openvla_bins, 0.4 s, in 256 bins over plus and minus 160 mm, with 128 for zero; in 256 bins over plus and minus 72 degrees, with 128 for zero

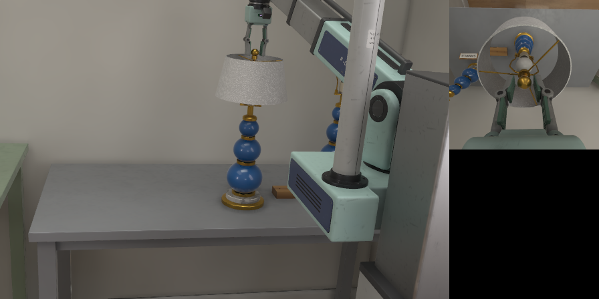R 95 -307 1698, -7 95 29, -97 1 -25, 35. Base. Camera 1412, 7 -96 -29

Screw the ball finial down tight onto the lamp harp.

128 128 128 128 128 128 0 128 128 128
